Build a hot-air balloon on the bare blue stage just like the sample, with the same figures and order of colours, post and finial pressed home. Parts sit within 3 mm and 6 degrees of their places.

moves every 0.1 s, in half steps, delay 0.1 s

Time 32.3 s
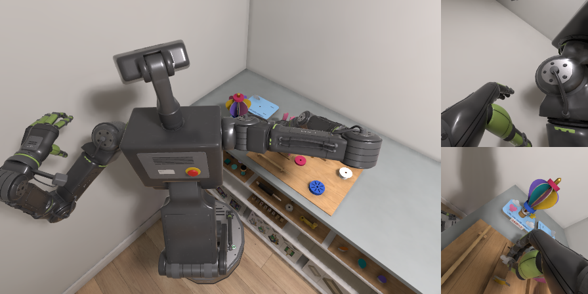C553 R557707416500600500427500569001t515537624i524554626m507553625r490540565l479539558e586621338 L374627360486571569483567428096t515512623i521394624m504394625r487393622l472396602e351677325

R496460533500476500500i500498500l500500499
R496484545498466500500
R495496551498462500500
R497498549500462500500
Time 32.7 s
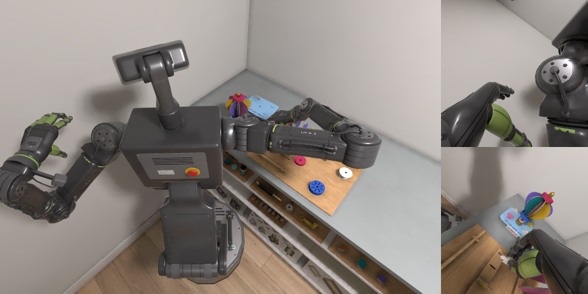C553 R556698422500600500417500555001t515537624i524553626m507553625r490541563l479539557e588624343 L373627360486571569483567428096t515512623i521394624m504394625r487393622l472396602e351677325

R496498547500462500500
R494496547500464500500
R492496547500464500500
R494498547500462500500
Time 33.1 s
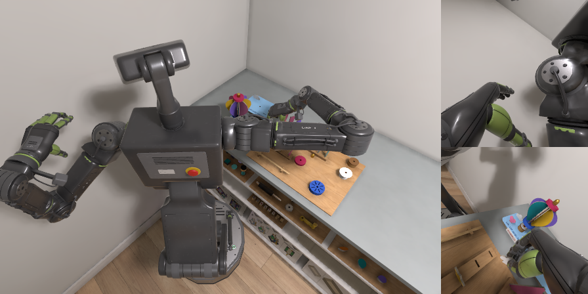C553 R555698432499600500405499530000t515537624i524553626m507553625r490541563l479539557e593631358 L374627360486571569483567428096t515512623i521394624m504394625r487393622l472396602e351677325

R495498549500462500500
R495496549500464500500
R495496549500464498500
R494498547500462498500
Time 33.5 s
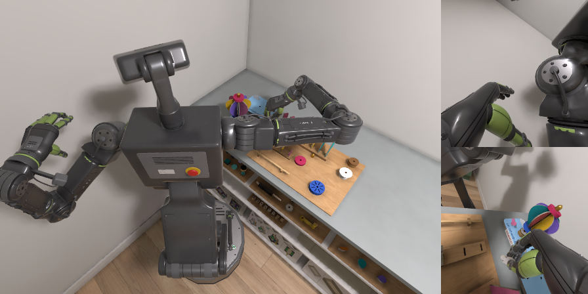C553 R554698442499600500400499502000t515537624i524553626m507553625r490541563l479539557e593638374 L374627360486571569483567428096t515512623i521394624m504394625r487393622l472396602e351677325

R494498547500462500500
R494498547500462500500t501503499i499498499
R495496549500462498500
R495496549500464498500e472510576
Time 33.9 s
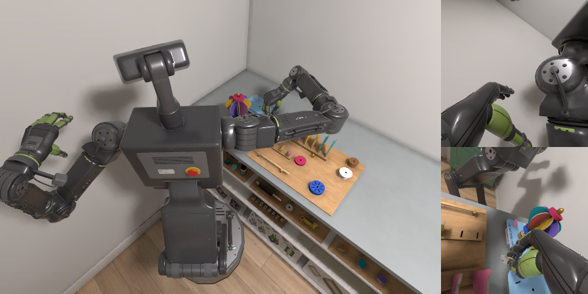C553 R553697452498600500403498474000t515537624i524553626m507553625r490541563l479539557e590644391 L374627360486571569483567428096t515512623i521394624m504394625r487393622l472396602e351677325

R494498547500464498500e468506577
R496498547500462498500e464506574
R494498547500462500500e458508576
R494500547500464500500e455502571
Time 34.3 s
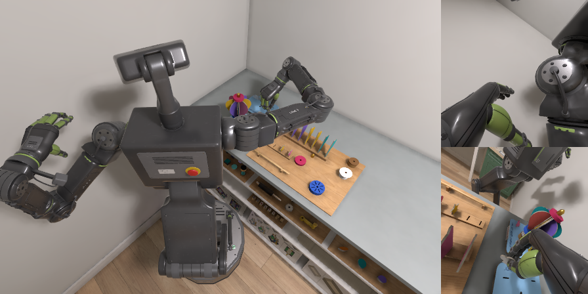C553 R552697462499600499415498448000t515537624i523553626m507553625r490541563l479539557e583646407 L374627360486571569483567428096t515512623i521394624m504394625r487393622l472396602e351678325

R496516543500466498500
R497534537500470498500
R497550523500482498500
R499552508
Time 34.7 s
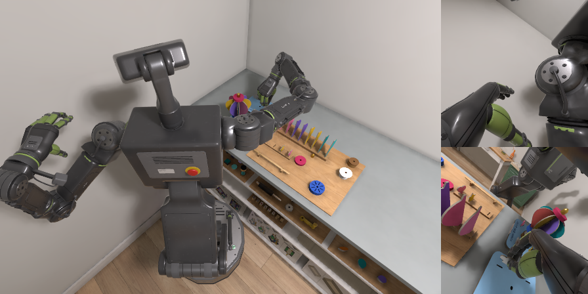C553 R551701471499600498430498428000t515537624i523553626m507553625r490541563l479539557e573647421 L374627360486571569483567428096t515512623i521394624m504394625r487393622l472396602e351677325

R502532500
hold
hold
R498498500
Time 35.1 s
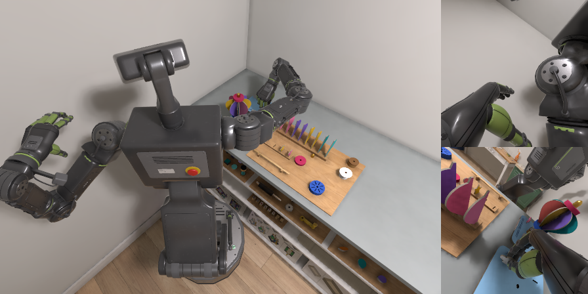C553 R551708472499600498432498426000t515537624i523553626m507553625r490541563l479539557e571650422 L374627360486571569483567428096t515512623i521394624m504394625r487393622l472396602e351677325

hold
hold
hold
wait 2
R500498498
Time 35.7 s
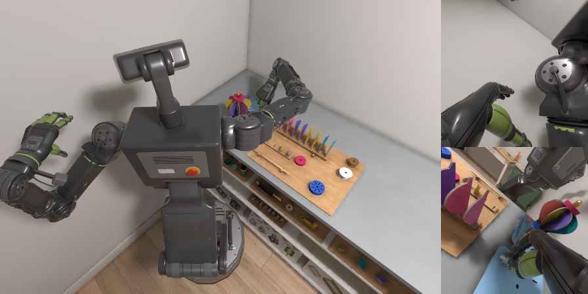C553 R551708472499600498432498426000t515537624i523553626m507553625r490541563l479539557e571650422 L374627360486571569483567428096t515512623i521394624m504394625r487393622l472396602e351677325

hold
hold
hold
R500502498496498503500
R497504496494498503500
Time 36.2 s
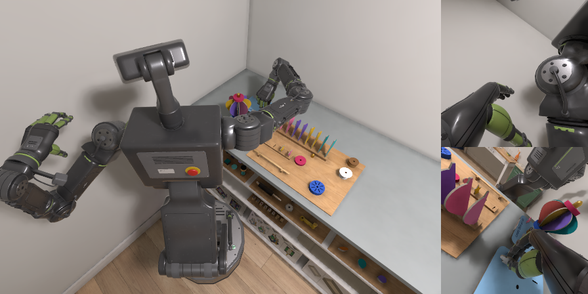C553 R551708472499600498432498426000t515537624i523553626m507553625r490541563l479539557e571650422 L374627360486571569483567428096t515512623i521394624m504394625r487393622l472396602e351677325

R496502499494498501500
hold
hold
hold
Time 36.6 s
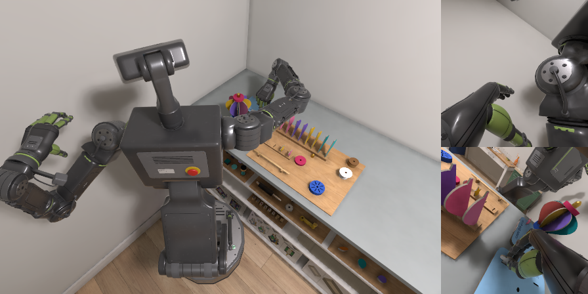C553 R551708471498600495433495426000t515537624i523553626m507553625r490541563l479539557e570651423 L374627360486571569483567428096t515512623i521394624m504394625r487393622l472396602e351677325

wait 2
R498500502
R498502502
hold
R500506500
R500508500
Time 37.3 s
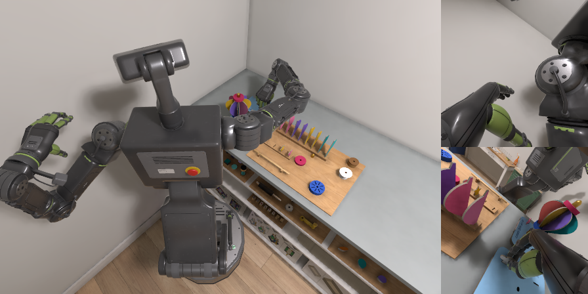C553 R551709472498600495433495426000t515537624i523553626m507553625r490541563l479539557e569651423 L374627360486571569483567428096t515512623i521394624m504394625r487393622l472396602e351677325

hold
hold
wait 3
R500502500
R500506500
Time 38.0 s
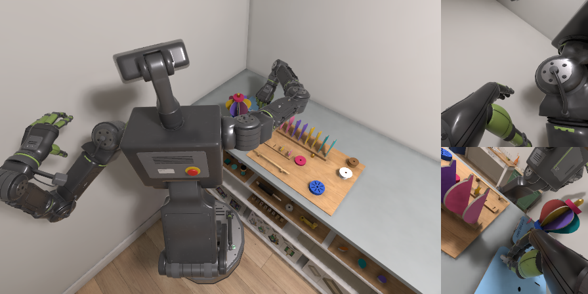C553 R551710472498600495433495426000t515537624i523553625m507553625r490541563l479539557e569652423 L374627360486571569483567428096t515512623i521394624m504394625r487393622l472396602e351677325

R500508500
R500506500
hold
hold
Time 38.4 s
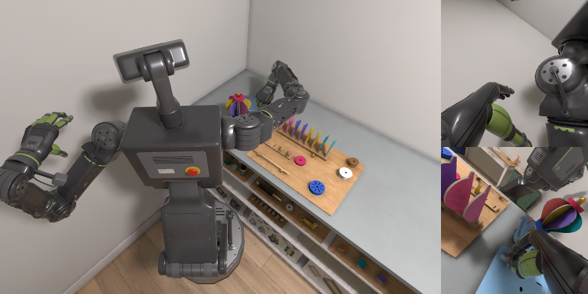C553 R551711471498600495433495426000t515537624i523553625m507553625r490541563l479539557e569652424 L374627360486571569483567428096t515512623i521394624m504394625r487393622l472396602e351677325

hold
Rt500502500i500499500m500499500
Rt500501500i500499500m500499500
Rt500498500i500502500m500502500
Rt500496500i500505500m500505500
Rt500494500i500511501m500508500r500500501l500500501
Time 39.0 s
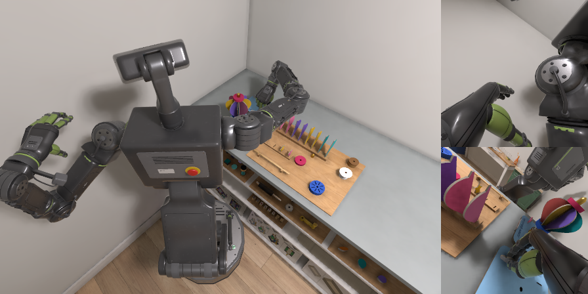C553 R551711471498600495433495426002t515536625i524553626m507553625r490541563l479539557e569652424 L374627360486571569483567428096t515512623i521394624m504394625r487393622l472396602e351677325

Rt500497500i500507500r500500502l500500502
hold
Rt500501500i500499499
Rr500499501
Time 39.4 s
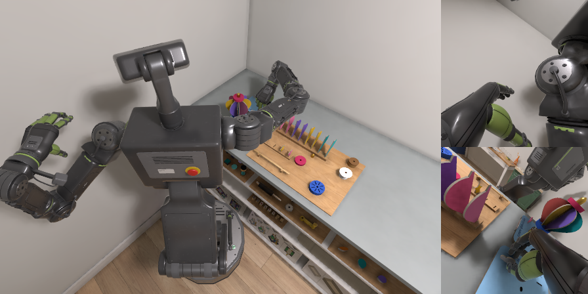C553 R551712471498600495433495426013t515533625i523561625m507561625r490541565l478539559e569652424 L374627360486571569483567428096t515512623i521394624m504394625r487393622l472396602e351677325

Rl501500501
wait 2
R500474502
R500448500
R496438488500510500500
R494448471500520500500
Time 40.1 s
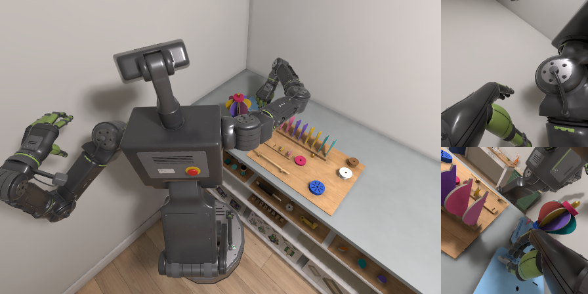C553 R551706472498600495433495426013t515533625i523561625m507561625r490540566l479539560e570650423 L374627360486571569483567428096t515512623i521394624m504394625r487393622l472396602e351677325

R492468459500528500500e549484443
R489488449500534502500
R486498445500536502500
R486500445500536500500
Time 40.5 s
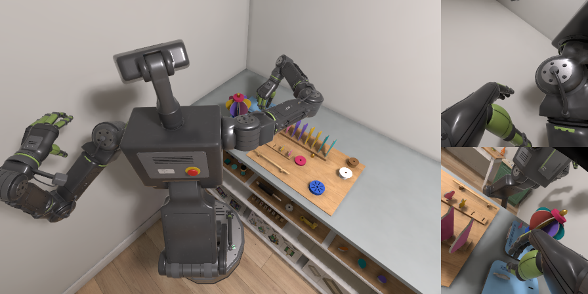C553 R549699464498600496420496440013t515533625i523561625m507561625r490540566l479539560e580647412 L374627360486571569483567428096t515512623i521394624m504394625r487393622l472396602e351678325

R487500447500536500500
R487498447502536502500
R489498447502536500500
R493498446500536500500
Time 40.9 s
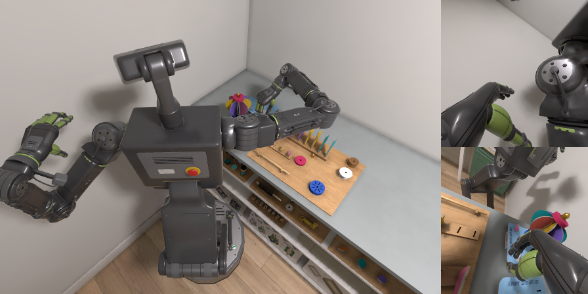C553 R546699452498600498407497463013t515533625i523561625m507561625r490540566l479539560e588645395 L374627360486571569483567428096t515512623i521394624m504394625r487393622l472396602e351677325

R497500448500536502500
R501500449500536502500
R505500451500536500500
R510500452500536500500
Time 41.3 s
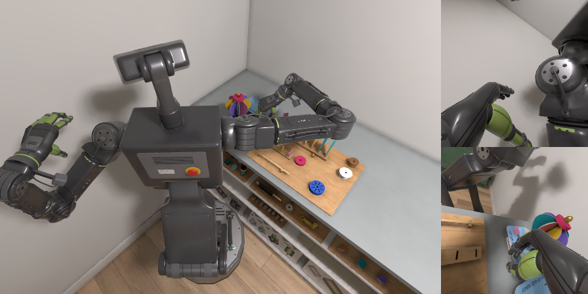C553 R546699440498600499401497490013t515533625i523561625m507561625r490540566l479539560e593640378 L374627360486571569483567428096t515512623i521394624m504394625r487393622l472396602e351677325

R514500454500536500500
R520498455500536500500
R524498456500536500500e489468417
R528500456500536500500e483470420
